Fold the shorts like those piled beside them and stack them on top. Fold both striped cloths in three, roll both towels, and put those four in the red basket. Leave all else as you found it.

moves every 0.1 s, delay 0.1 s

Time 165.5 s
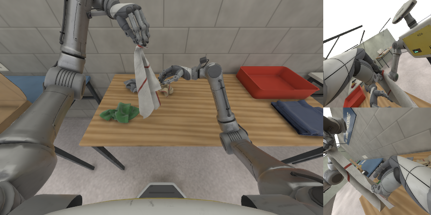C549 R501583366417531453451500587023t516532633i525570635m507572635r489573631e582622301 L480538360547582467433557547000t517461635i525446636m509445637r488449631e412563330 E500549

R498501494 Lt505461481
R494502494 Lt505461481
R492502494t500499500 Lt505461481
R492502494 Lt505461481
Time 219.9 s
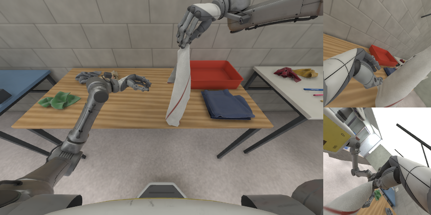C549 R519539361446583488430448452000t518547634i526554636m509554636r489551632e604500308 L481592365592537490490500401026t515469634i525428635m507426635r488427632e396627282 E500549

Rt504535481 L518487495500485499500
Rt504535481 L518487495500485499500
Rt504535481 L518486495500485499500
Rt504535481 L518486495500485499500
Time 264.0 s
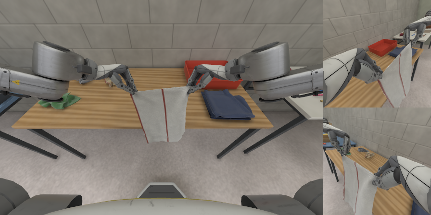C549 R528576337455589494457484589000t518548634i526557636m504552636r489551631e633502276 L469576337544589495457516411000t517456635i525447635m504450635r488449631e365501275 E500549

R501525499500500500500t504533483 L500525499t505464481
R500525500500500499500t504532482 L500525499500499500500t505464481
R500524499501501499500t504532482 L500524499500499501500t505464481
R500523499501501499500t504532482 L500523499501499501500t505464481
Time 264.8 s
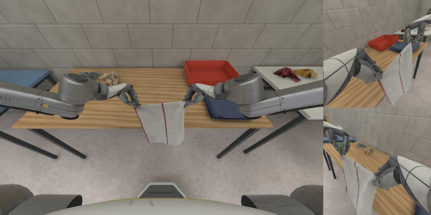C549 R528597337457590496458484589000t518548634i526557636m504552636r489551631e636520287 L469597337543590497459516410000t517456635i525447635m504450635r488449631e362520286 E500549

R500523499501501499500t504532482 L500523499501499502500t505464481
R500523499t504532482e497516512 L500523499t505464481
R500522503501501498500t504532482e494513514 L500522503501499502500t505464481
R499520509501502497500t504532483 L500520509501497503500t505464481
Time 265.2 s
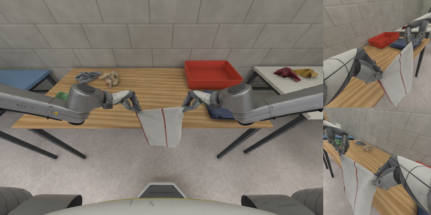C549 R528607337459591498459484590000t518548634i526557636m504552636r489551631e635528291 L469607337541591498460516410000t517456635i525447635m504450635r488449631e362527290 E500549

R499518513500504496500t504533483 L501519513500496503500t505464481
R500518515500504496500t504533483 L501518514500496503500t505464481
R500518514501504496500t504532483 L500518515501497504500t505464481
R500518514501503497500t504532483 L500518514501497504500t505464481
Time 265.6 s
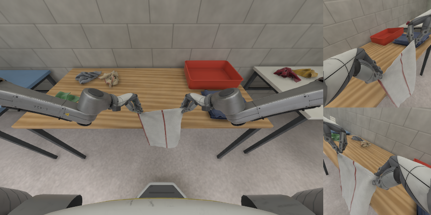C549 R528615343463593500463486592000t518548634i526557637m504552636r489551631e632532298 L469615343537593500463515408000t517456635i525447635m504450635r488449631e366532296 E500549

R500518514501503497500t504532482 L501518514501496504500t505464481
R499518514501504497500t504532483 L501518514501496503500t505464481
R499518514501504496500t504532483 L501518514501496503500t505464481e512509516
R499518514501504496500t504532483 L500518514501497504500t505464481
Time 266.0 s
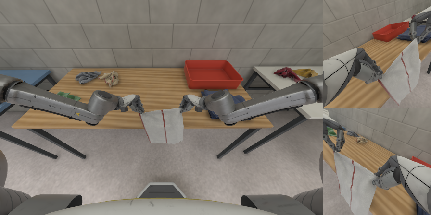C549 R528623349468595502467486593000t518548634i526557637m504552636r489551631e628537303 L469623349532595502467514406000t517456635i525446636m504450635r488449631e370536303 E500549

R500516517501504496500t504532483e485506516 L500516517501496504500t505464481
R500514521500504497500t504532483e484503516 L500514521500496503500t505464481
R500512524500504497500t504532483 L501512525500495503500t505464481
R499512526500505497500t504532483 L501512526500495503500t505464481
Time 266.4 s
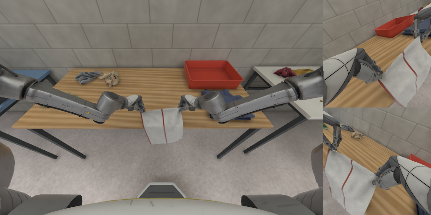C549 R528630358472596504471488595000t518548634i526557637m504552635r489551631e623540309 L469630357528596504472512405000t517456635i525446636m504450635r488449631e375539309 E500549

R500512526500505497500t504532483 L500512526500495503500t505464481
R499512525499505497500t504532483 L500512525500496503500t505464481e518503515
R499511525500505497500t504532483 L501511525500496503500t505464481
R499511525500505497500t504532483e480503515 L501511525500495503500t505464481
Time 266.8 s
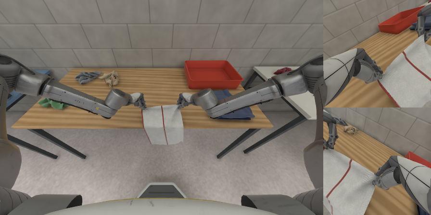C549 R528636368477597505477490597000t518548634i526557637m504552635r489551631e616542315 L469636368523597505477510403000t517456635i525446636m504450635r488449631e381541314 E500549

R500512525500504497500t504532483e480505514 L500512525500495503500t505464481
R500512525500504497500t504532483e479504514 L500512525500495503500t505464481
R500510524500504498500t504532483e482504512 L500510524500496503500t505464481
R500505522500504498500t504532483m501489494e484504510 L501506523500497502500t505464481
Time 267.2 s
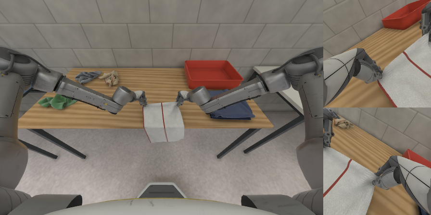C549 R528641379481598505483491598000t518548634i526557637m504552635r489551631e609543320 L469641379519598505483509402000t517456635i525446636m504450635r488449631e389542320 E500549

R500503520501503498500t504532483e487504508 L500503522501497502500t505464481
R500502520501502498500t504532483 L500502521t505464481
R499503520501502498500t504532483 L500502521501498502500t505464481
R499503520501502498500t504532482 L501503522500498502500t505464481
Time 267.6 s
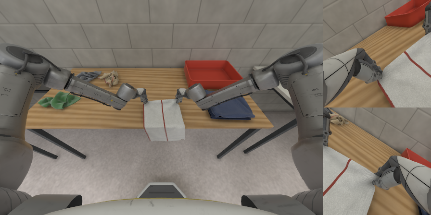C549 R528643388483598506486492599000t518548634i526557637m508552636r489551631e603544324 L469643389517598506486508401000t517456635i525446636m504450635r488449631e394544323 E500549

R499503520501502498500t504532482 L501503522500498502500t505464481
R500502520501502499500t504532483 L500502522501498502500t505464481e519502509
R500502520501502499500t504532483 L500502521501497501500t505464481
R500502520500502498500t504532483e482503508 L500502521501497501500t505464481
